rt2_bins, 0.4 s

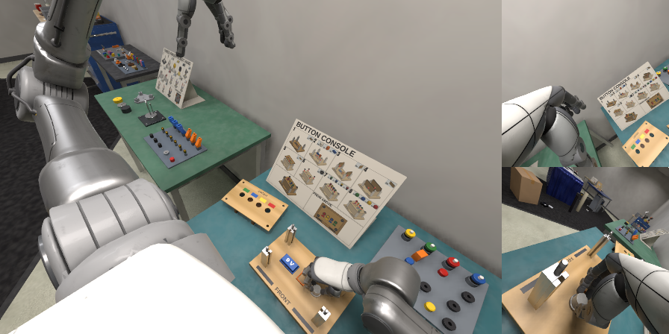R 371 89 852, 0 0 -100, -27 96 0, 15, tips 16 33 134, 27 63 135, 7 63 135, -11 47 60. L 367 531 1380, 0 0 -100, -100 0 0, 104, tips 9 10 133, 25 -112 135, 7 -113 135, -11 -113 131. Base. Head 50 44. Camera 106 66 1517, 46 55 -70, 77 -64 0

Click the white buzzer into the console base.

0 129 128 121 128 128 128 254 128 128 128 128 128 128 128 128 128 128 128 128 128 128 128 128 128 128 0 128 128 128 128 128 128 128 128 128 128 128 128 128 128 128 128 128
